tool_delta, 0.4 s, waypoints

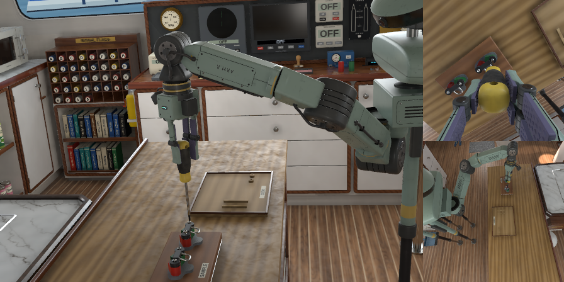R -96 436 1236, 1 100 0, 71 0 71, 31. Base. Camera 685, -2 31 95, 100 7 0

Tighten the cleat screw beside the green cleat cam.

R502499500500500392469 B500500500
